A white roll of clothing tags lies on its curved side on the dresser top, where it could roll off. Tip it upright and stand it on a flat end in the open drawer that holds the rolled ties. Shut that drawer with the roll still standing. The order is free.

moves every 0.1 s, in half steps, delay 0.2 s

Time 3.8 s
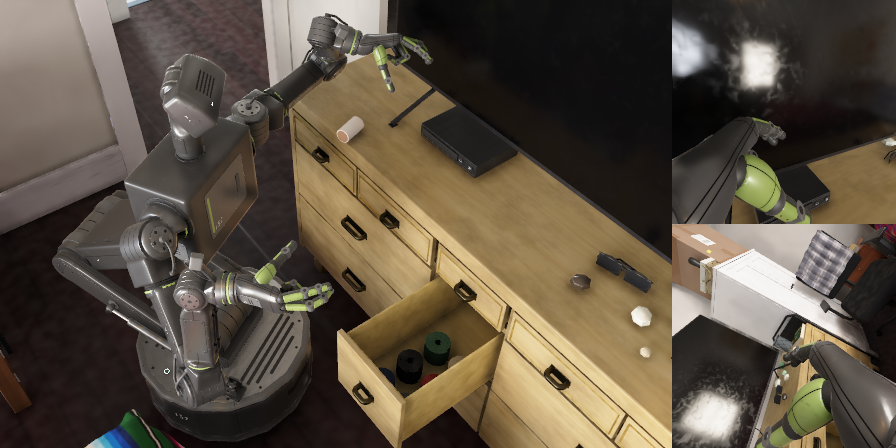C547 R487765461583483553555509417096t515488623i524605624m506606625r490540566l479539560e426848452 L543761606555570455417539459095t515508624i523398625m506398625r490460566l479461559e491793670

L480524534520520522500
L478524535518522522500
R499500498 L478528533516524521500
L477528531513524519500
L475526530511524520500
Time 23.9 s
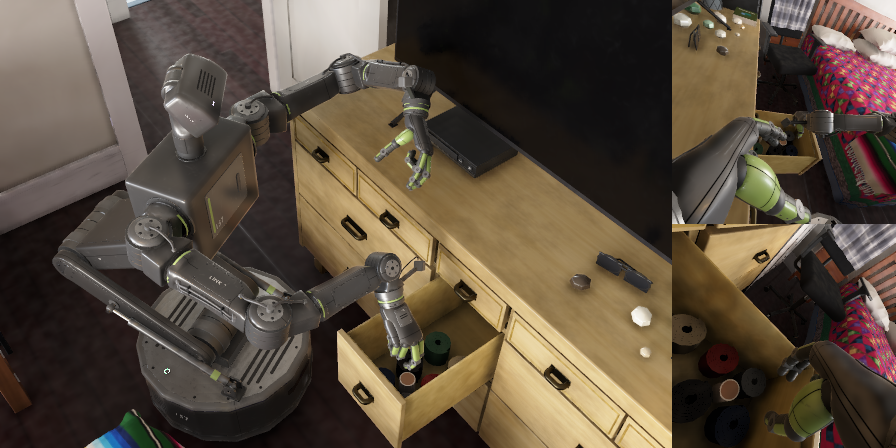C547 R535861479487599495557503418048t515515624i523578625m506578625r490540566l478539559e463808459 L535796559436561454432482571090t515506625i524401626m507400625r490460566l478460559e508795654

R460454484533502483500
R456460481530504482500
R451464480530504482500
R445470480530504482500
R440478477530506480500
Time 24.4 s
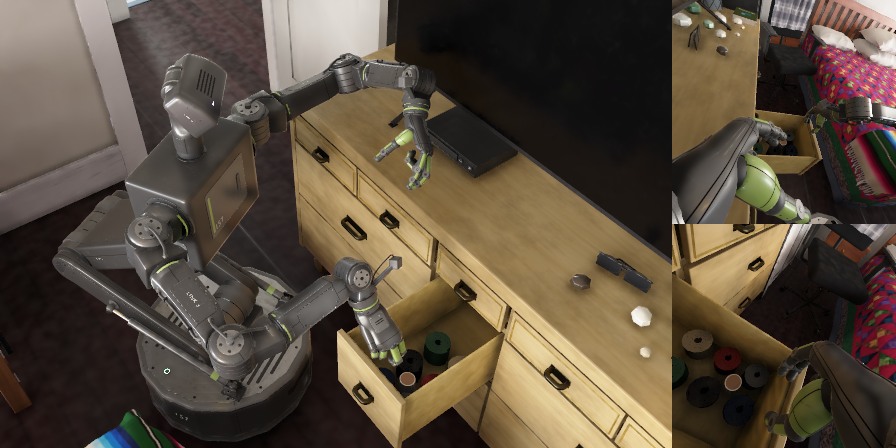C547 R525849475505597523557516419048t515515624i523578625m506578625r490540566l479539560e444808441 L535796559436561454432482571090t515506625i524401626m507400625r490460566l478460559e508795655

R438490477528508480500
R439502479526510481500
R441520481524512481500
R443540482521514484500
R456562489517516487500
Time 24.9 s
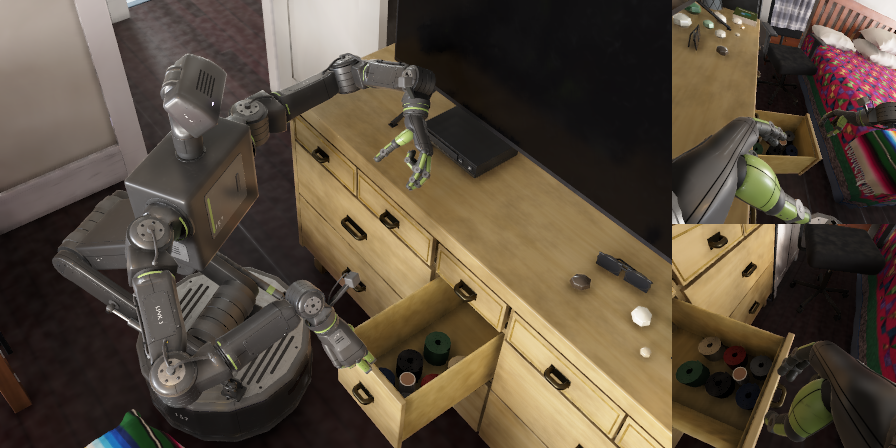C547 R511847470524587543555525420048t515515624i523578625m506578625r490540566l479539560e423811431 L535796559436561454432482571090t515506625i524401626m507400625r490460566l478460559e508795655

R470576496514516490500
R486574504509510494500
R500562508503506497500
R506544509
R507526504
